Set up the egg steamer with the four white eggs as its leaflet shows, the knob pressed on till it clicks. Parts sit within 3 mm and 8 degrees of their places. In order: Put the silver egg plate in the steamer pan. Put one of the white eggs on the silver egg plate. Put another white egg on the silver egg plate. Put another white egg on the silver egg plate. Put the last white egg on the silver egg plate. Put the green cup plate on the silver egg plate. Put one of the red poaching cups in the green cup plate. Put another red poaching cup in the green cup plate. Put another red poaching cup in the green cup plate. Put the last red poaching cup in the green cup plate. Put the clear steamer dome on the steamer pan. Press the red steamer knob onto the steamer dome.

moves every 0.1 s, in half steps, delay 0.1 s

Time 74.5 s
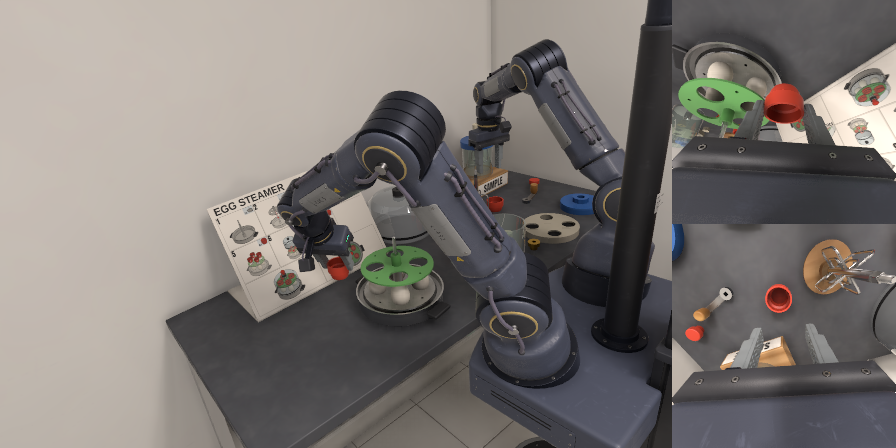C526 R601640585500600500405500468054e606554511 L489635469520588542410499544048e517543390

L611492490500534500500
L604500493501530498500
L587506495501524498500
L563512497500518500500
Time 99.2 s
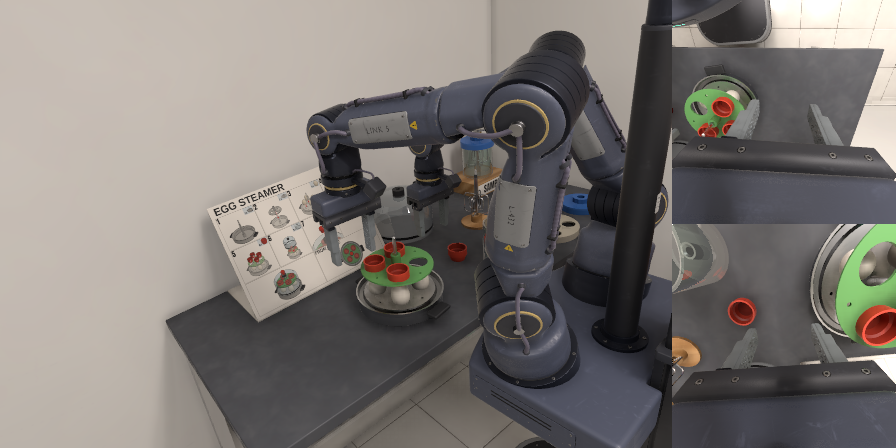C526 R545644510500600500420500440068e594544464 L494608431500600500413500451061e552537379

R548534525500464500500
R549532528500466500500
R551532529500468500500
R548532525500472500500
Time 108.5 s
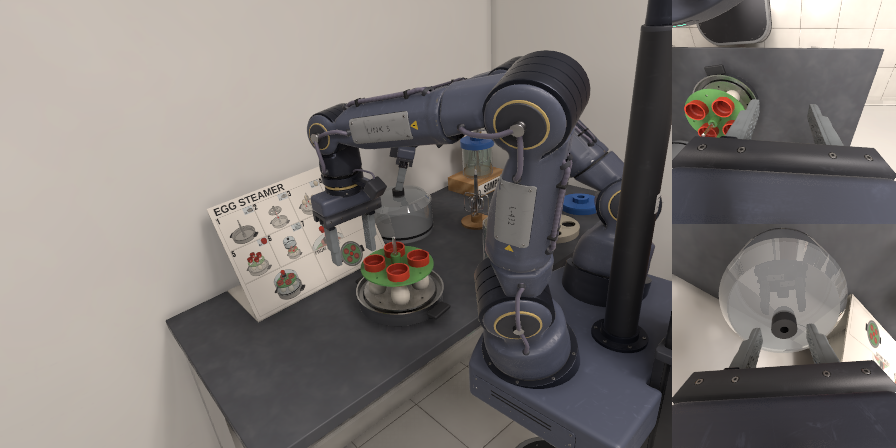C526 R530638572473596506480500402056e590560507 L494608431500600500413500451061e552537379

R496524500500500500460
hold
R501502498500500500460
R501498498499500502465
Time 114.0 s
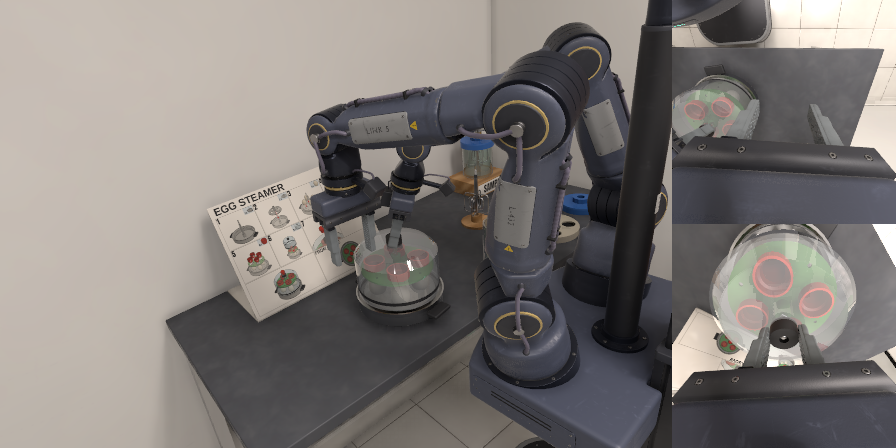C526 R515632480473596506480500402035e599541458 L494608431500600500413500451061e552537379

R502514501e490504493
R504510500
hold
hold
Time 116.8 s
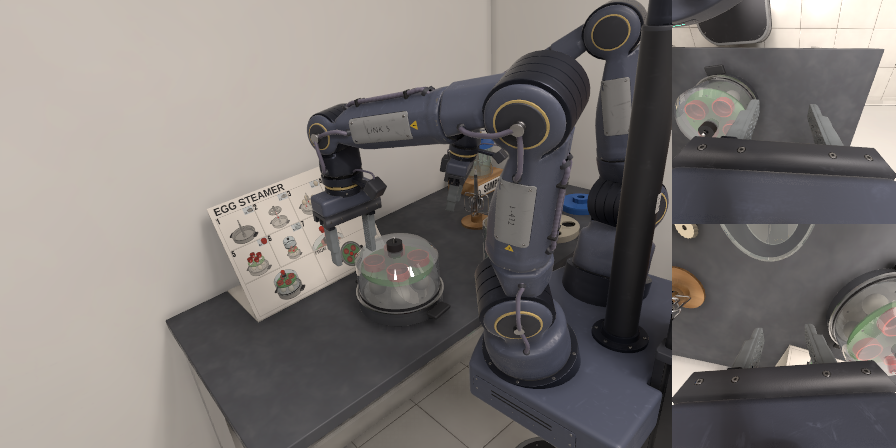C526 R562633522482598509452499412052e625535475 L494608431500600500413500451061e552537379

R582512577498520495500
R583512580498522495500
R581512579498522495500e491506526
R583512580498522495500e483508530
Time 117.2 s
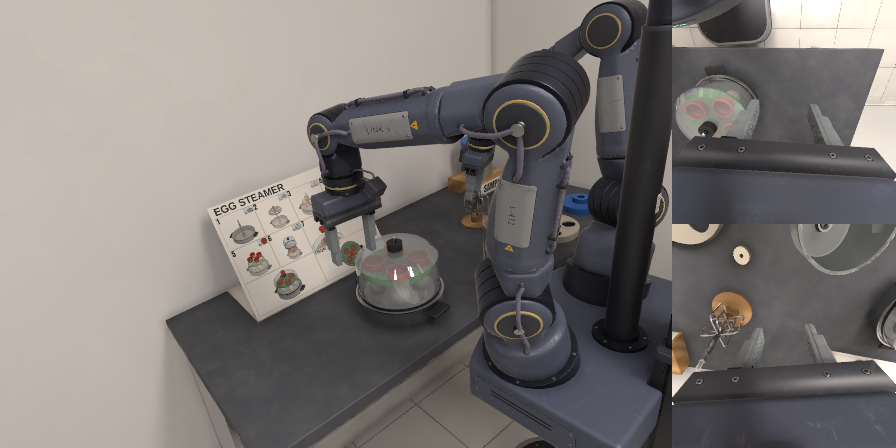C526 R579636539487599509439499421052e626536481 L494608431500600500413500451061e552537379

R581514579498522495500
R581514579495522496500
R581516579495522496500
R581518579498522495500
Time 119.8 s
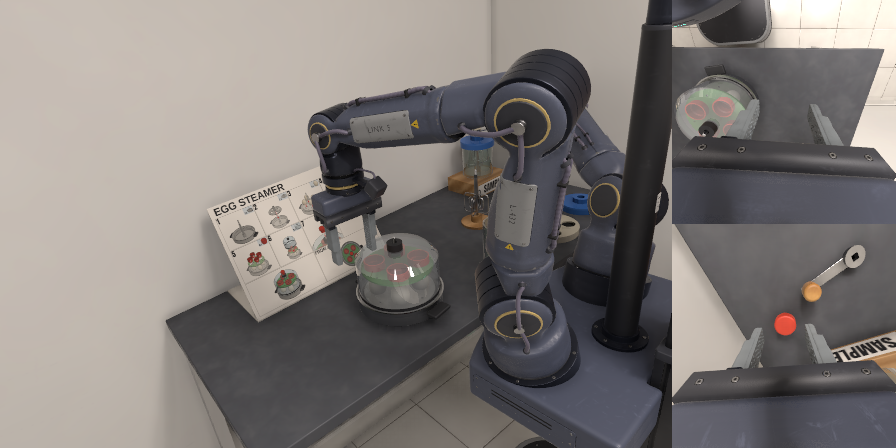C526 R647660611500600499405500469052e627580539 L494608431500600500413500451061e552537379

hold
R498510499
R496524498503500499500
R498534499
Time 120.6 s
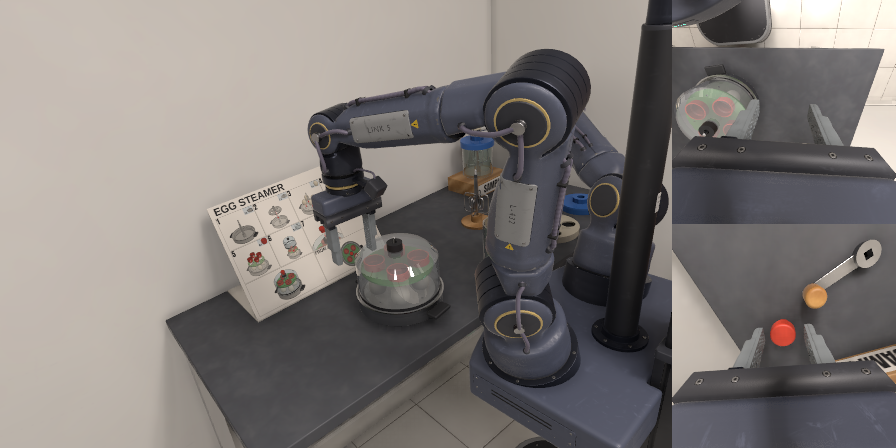C526 R647669612500600500405500468035e627583541 L494608431500600500413500451061e552537379

R499504497500500500465
hold
hold
hold
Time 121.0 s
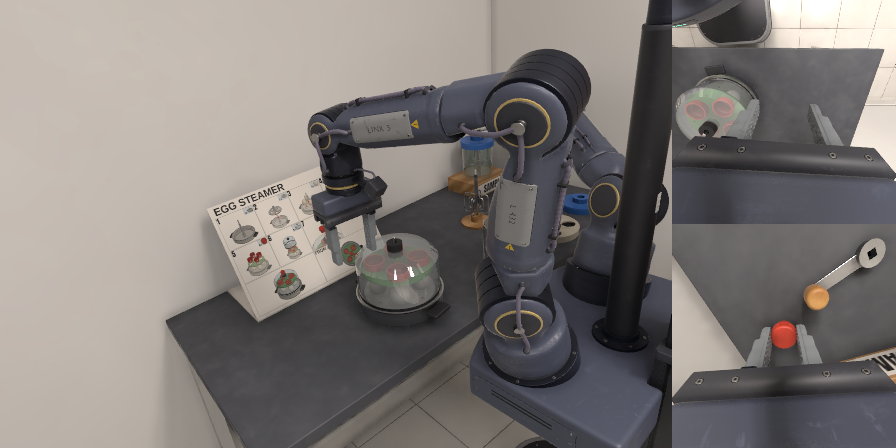C526 R647669612500600500405500468030e627584541 L494608431500600500413500451061e552537379

hold
R500478496e493492495
R495452491e490476487
R482424477e484448471
R466414459500498500500e475428456
R448422440500496500500
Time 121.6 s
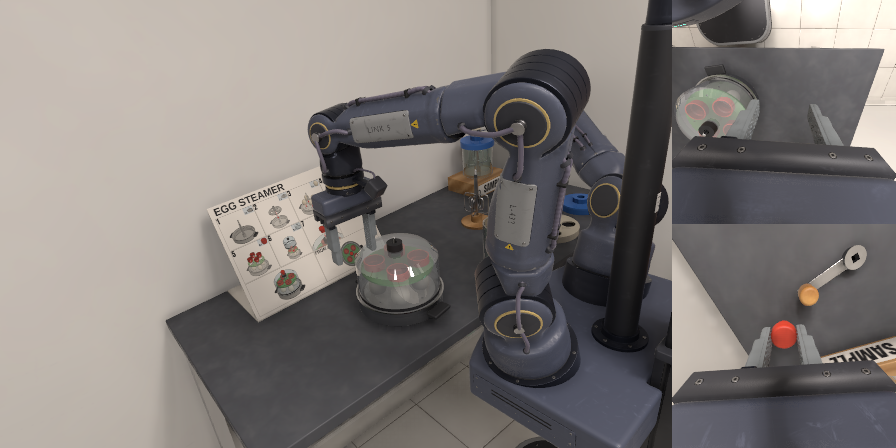C526 R644659609500600500405500468030e623574535 L494608431500600500413500451061e552537379

R436442426500494500500
R429460419500494500500
R428470416498494499500
R427474413498494499500
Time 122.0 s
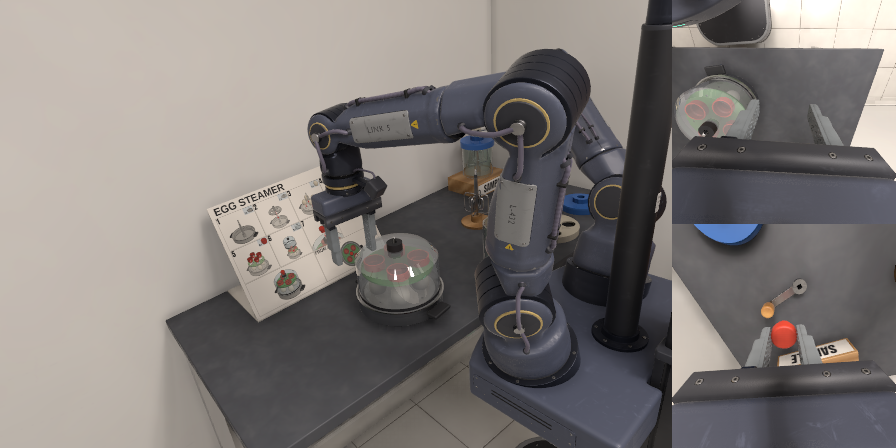C526 R631648594500600501407500464030e617557520 L494608431500600500413500451061e552537379

R427476413498494499500e478448427
R427478413497494501500e481456428
R426478415499494502500
R428476416500494500500
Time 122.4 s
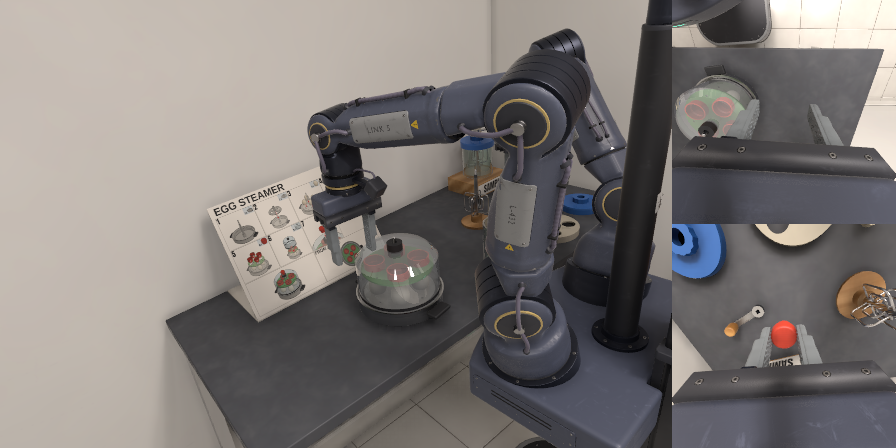C526 R615643575500600500408500460030e614546504 L494608431500600500413500451061e552537379

R428474416498494499500
R424474414498494499500
R425474417500494500500e500476435
R425474417499492502500e499480438
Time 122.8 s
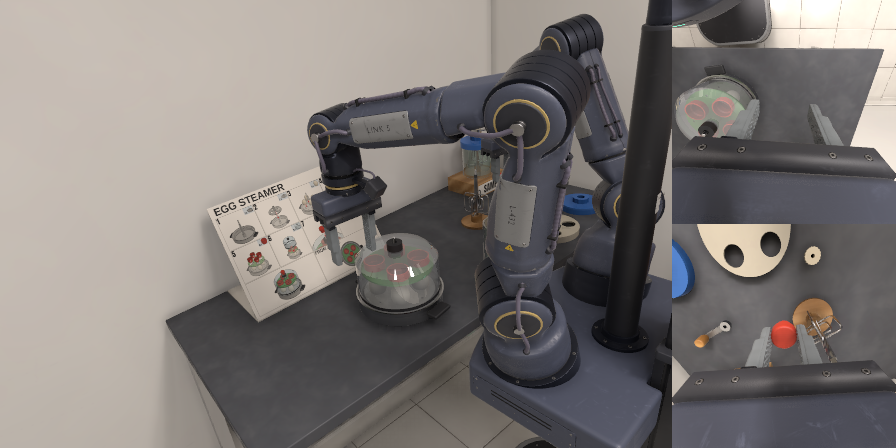C526 R599638558500600501410500456030e615540489 L494608431500600500413500451061e552537379

R426474420497492501500e500484445
R423476421498494499500
R420478419500494500500
R419478421500492500500
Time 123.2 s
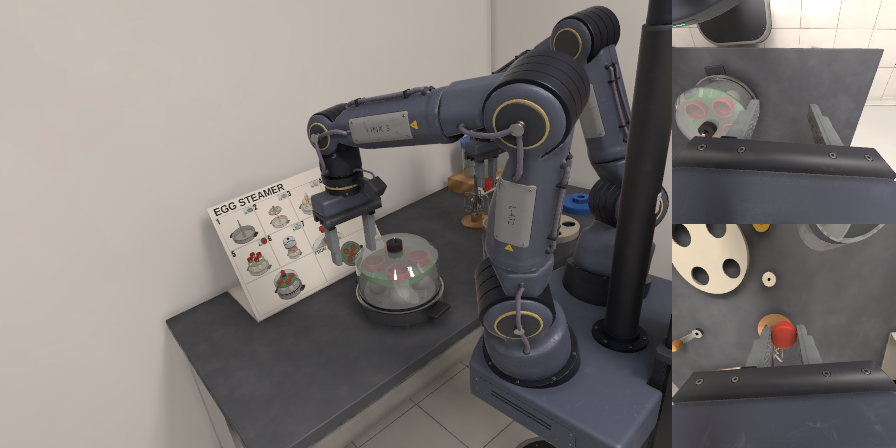C526 R583633541500600500412501452030e615537478 L494608431500600500413500451061e552537379

R418480423499492502500
R417482424499494502500
R417482426499494502500e469506460
R417482426498492499500
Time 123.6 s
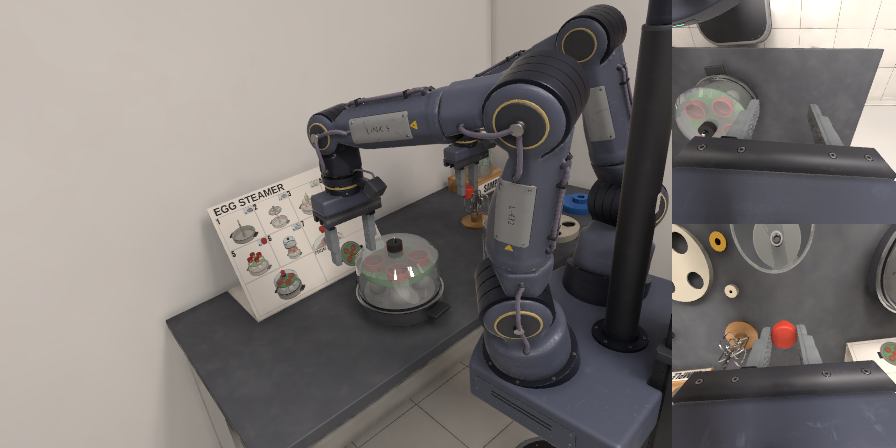C526 R566629525500600501415500447030e611537469 L494608431500600500413500451061e552537379

R416484424498492499500
R417484424499494502500
R417482424499494502500
R416482424499494502500e460516463
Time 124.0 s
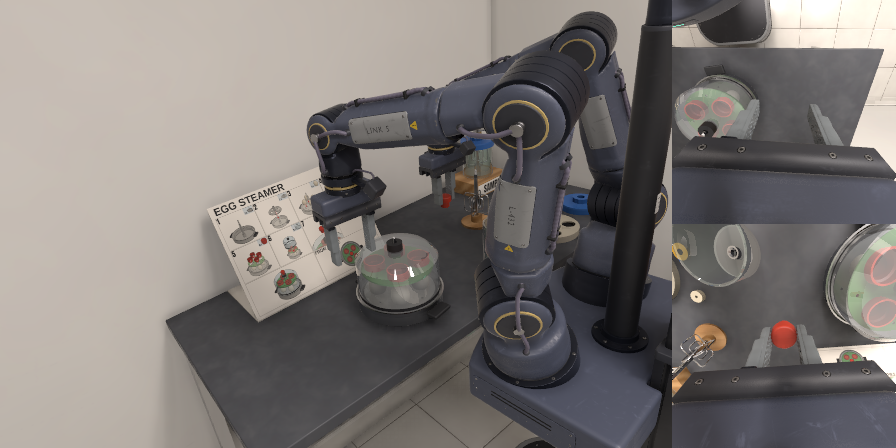C526 R547626509500600500418500443030e603539462 L494608431500600500413500451061e552537379

R418482427500494500500
R419484425
R417484424499496502500
R422488429499496502500
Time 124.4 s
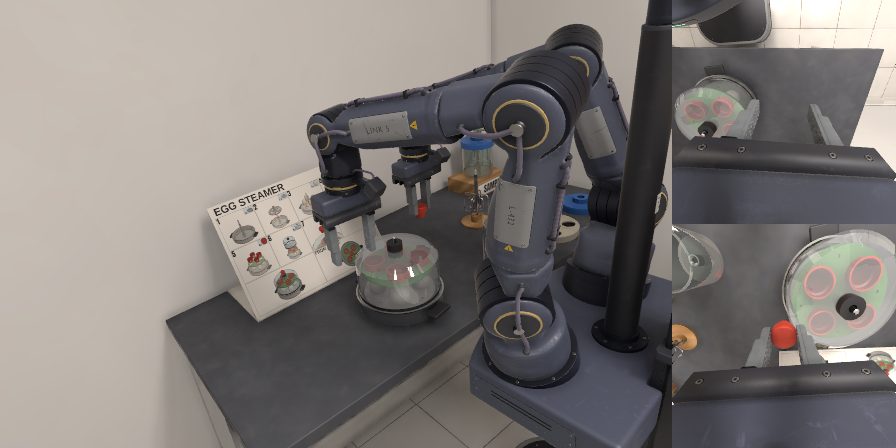C526 R530622493501600500420501440030e594544455 L494608431500600500413500451061e552537379

R433490438499496502500
R451498452e467524481
R467504466499498502500e474520484
R486504483
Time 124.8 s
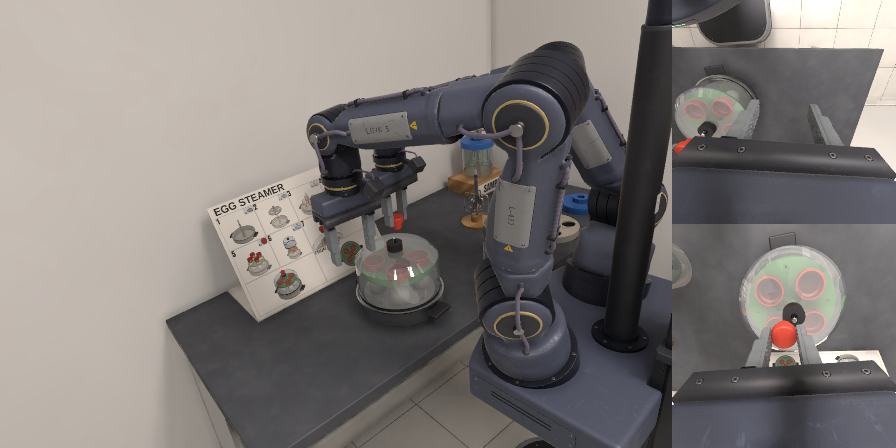C526 R517621481500600500421500439030e587549451 L494608431500600500413500451061e552537379

hold
R502498501
hold
R502500501
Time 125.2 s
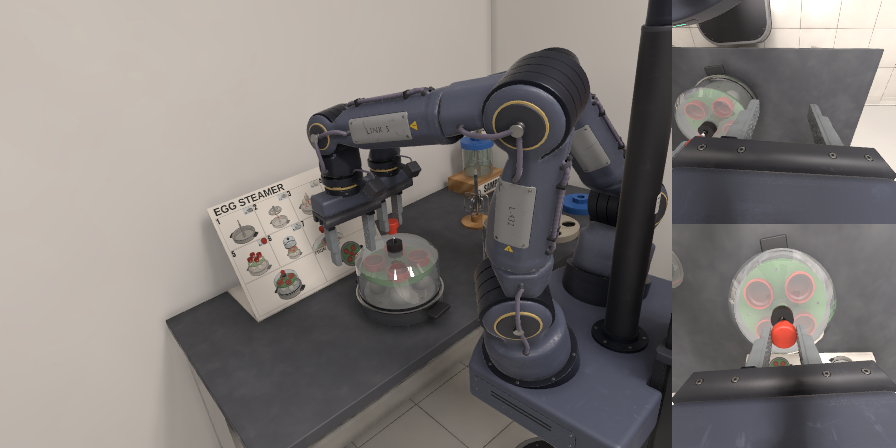C526 R515622480500600500421500438030e587549451 L494608431500600500413500451061e552537379

R505508502
R507518503
R506520501
R503516499
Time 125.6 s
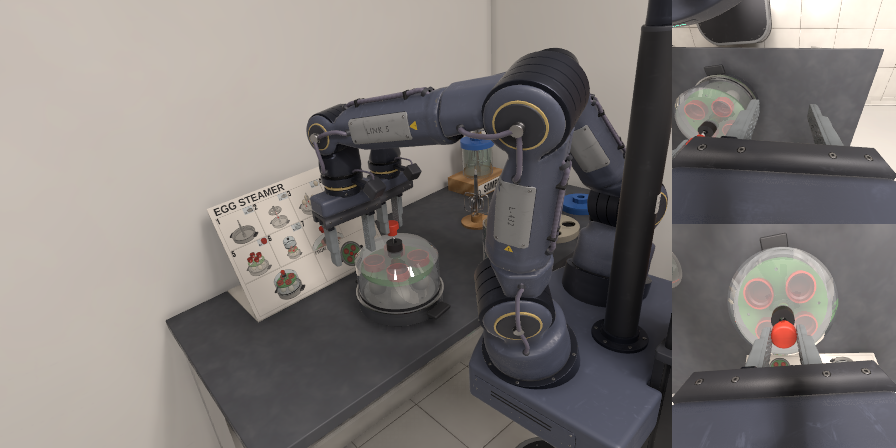C526 R516624480500600500421500438030e587550451 L494608431500600500413500451061e552537379

R503514499
R504514500
hold
R502514501
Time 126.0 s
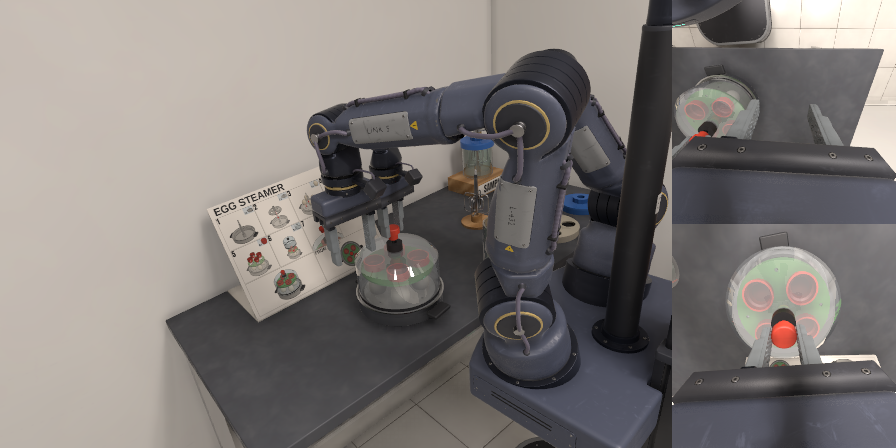C526 R516626480500600500421500438030e586550451 L494608431500600500413500451061e552537379

hold
hold
R503504499
R503510499
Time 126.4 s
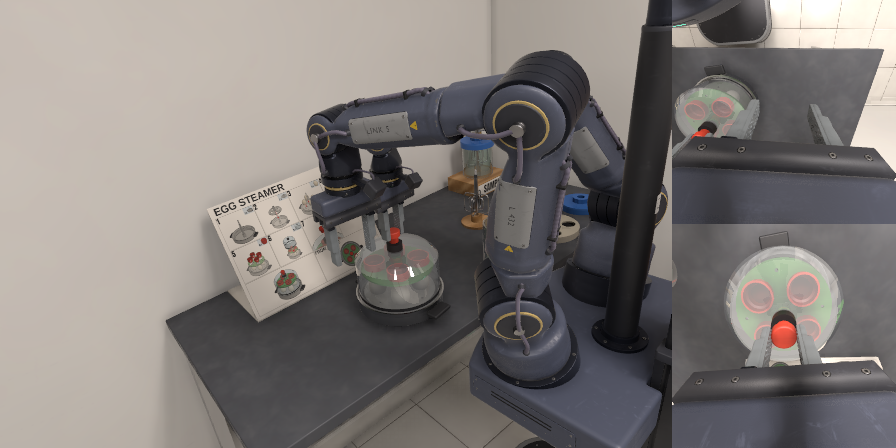C526 R516628480500600500421500438030e586550451 L494608431500600500413500451061e552537379

R503516499
R503522499
hold
hold
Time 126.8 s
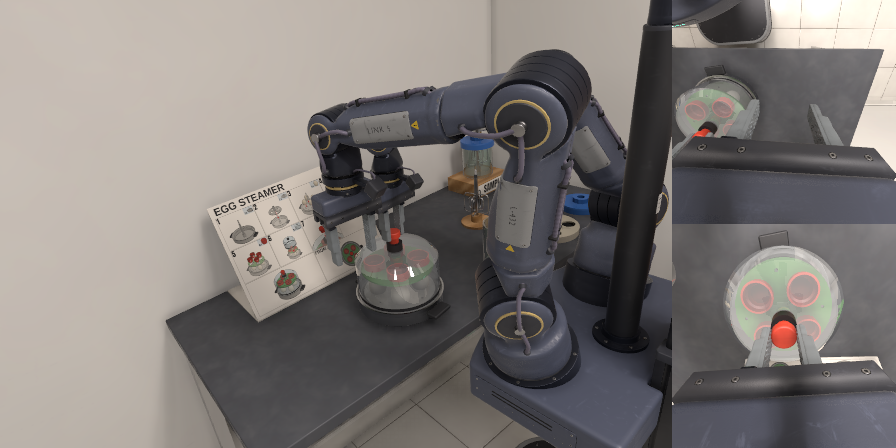C526 R516628480499600500421499438030e586550451 L494608431500600500413500451061e552537379

R502512501
R502506501
R502498501
R500494500
R500492500
hold
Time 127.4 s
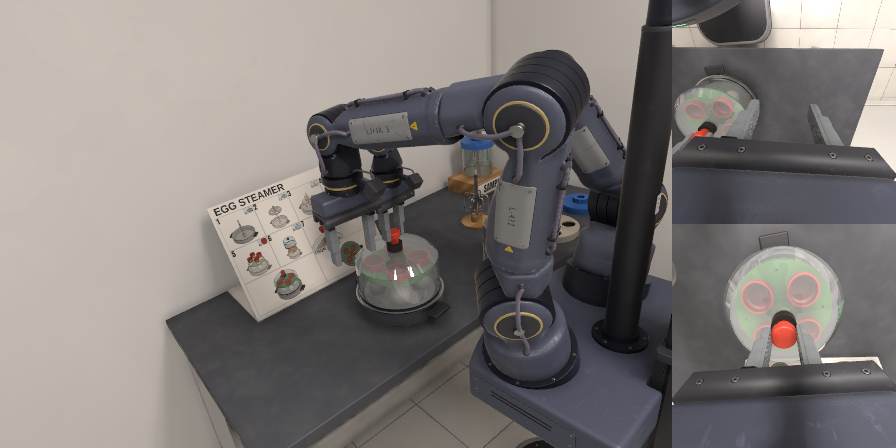C526 R516628480500600500421500438030e586550451 L494608431500600500413500451061e552537379

hold
R500494500500500500516
R500496500
hold
hold
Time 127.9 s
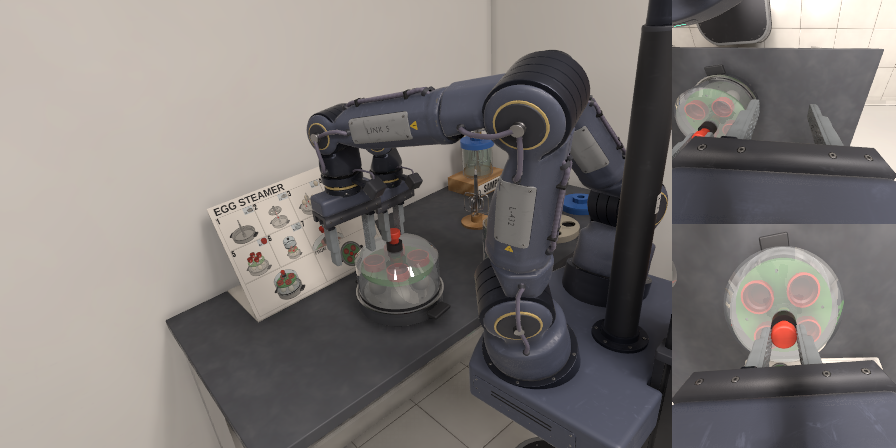C526 R515628480500600499421499438038e586550451 L494608431500600500413500451061e552537379

hold
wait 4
R504500500
R506500501
R508500501
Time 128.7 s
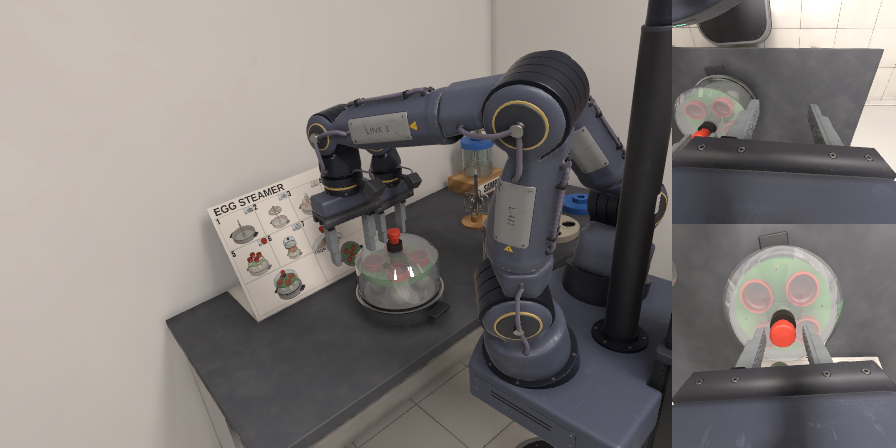C526 R515628480500600500421500438046e586550451 L494608431500600500413500451061e552537379

hold
hold
hold
R503478499
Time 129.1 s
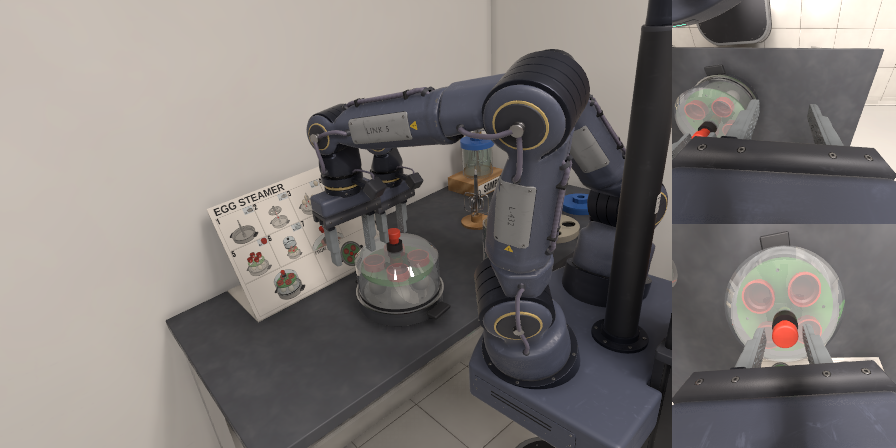C526 R516628481500600500421500438046e586550451 L494608431500600500413500451061e552537379

R508458501500500500540
R528452510500500500540
R552456521500500500540e543472501
R576456531500500500540
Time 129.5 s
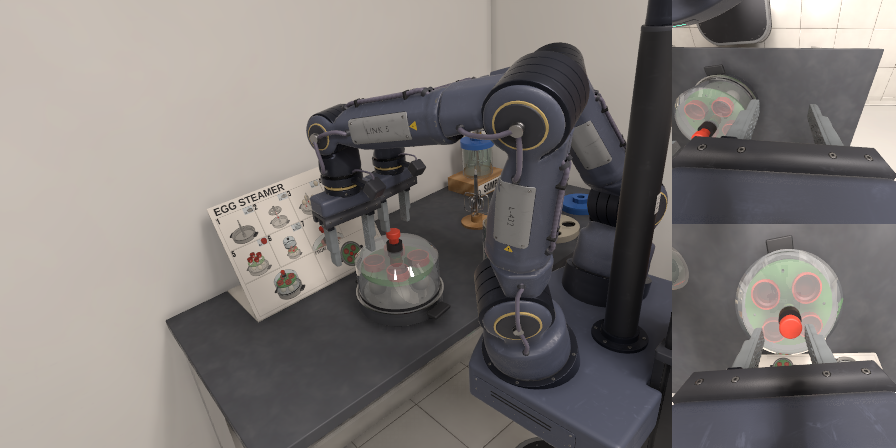C526 R521619483500600500421500438066e592546452 L494608431500600500413500451061e552537379

R587456536500500500540
R587458536500500500530
R577462534
R560470527
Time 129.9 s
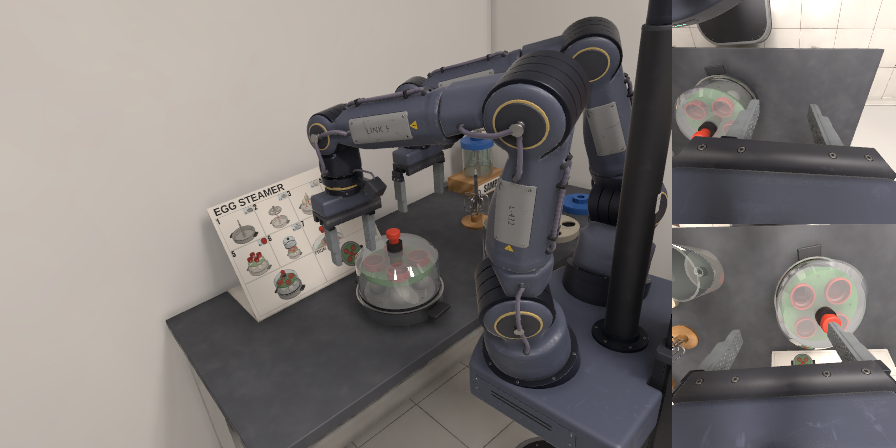C526 R538611490499600500421499438110e607538455 L494608431500600500413500451061e552537379

R542478518
R524488510
hold
hold
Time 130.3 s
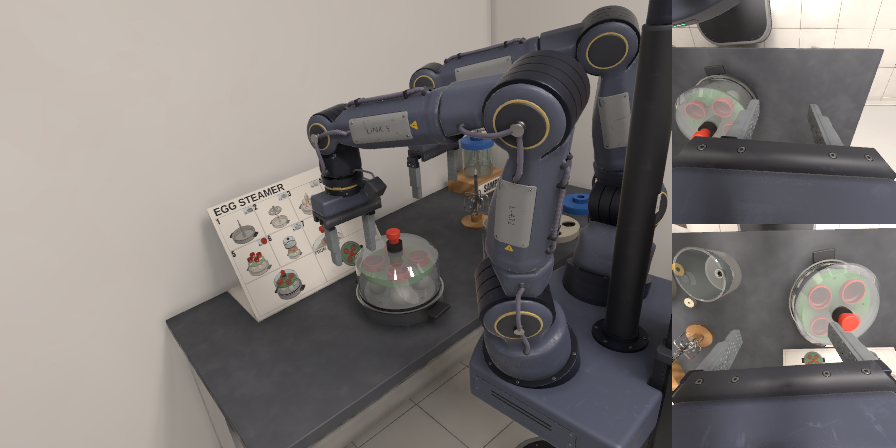C526 R543608493500600500421500438110e612537457 L494608431500600500413500451061e552537379

hold
hold
hold
R503498499
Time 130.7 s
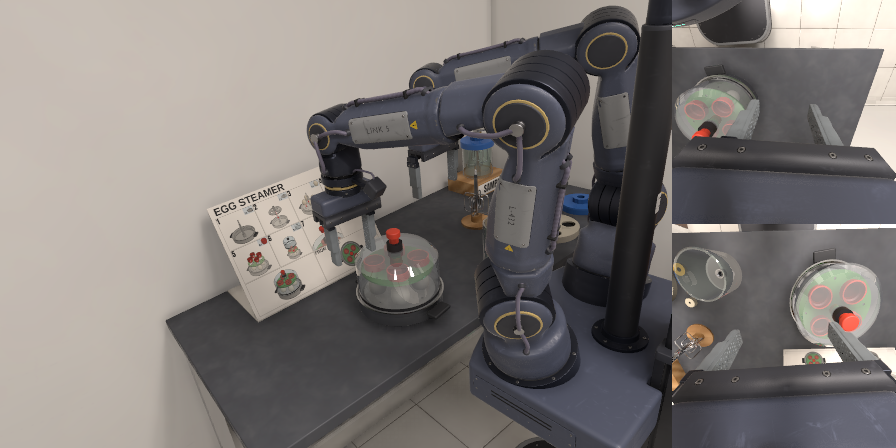C526 R543608493500600500421500438110e612537457 L494608431500600500413500451061e552537379

hold
hold
hold
hold
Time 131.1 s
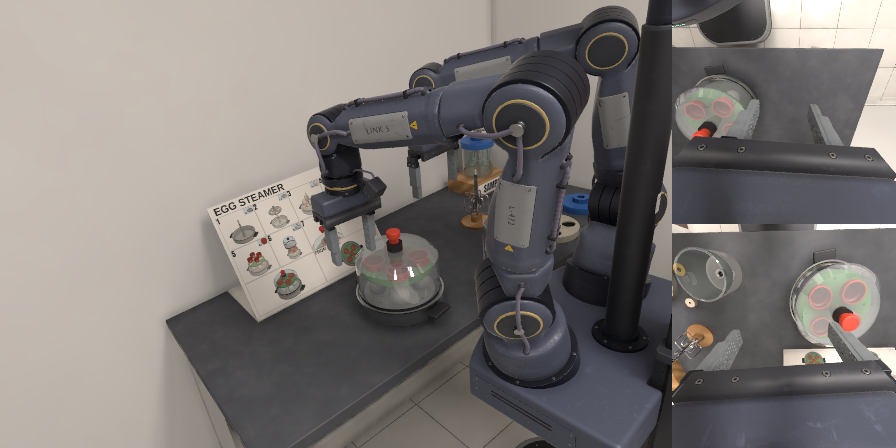C526 R543608493500600500421500438110e612537457 L494608431500600500413500451061e552537379

done
